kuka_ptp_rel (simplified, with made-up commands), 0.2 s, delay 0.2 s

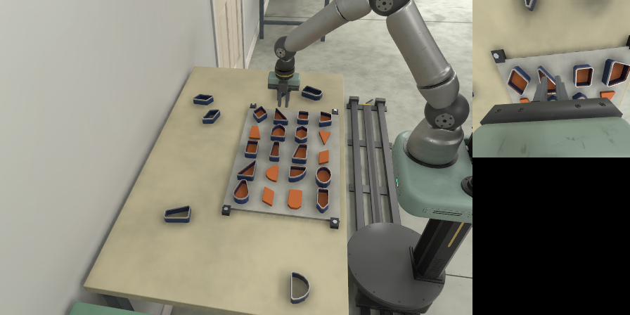R joints 15 31 -5 101 4 47 69, 534 -164 72, 0 0 -100, -100 1 0, 15. Torso joints 507. Base. Camera 441 1004 915, 17 -70 -69, -98 -19 -5

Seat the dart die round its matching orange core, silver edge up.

PTP_REL {A1 3.50, A2 3.14, A3 -0.46, A4 -5.70, A5 0.57, A6 2.75, A7 -3.43}
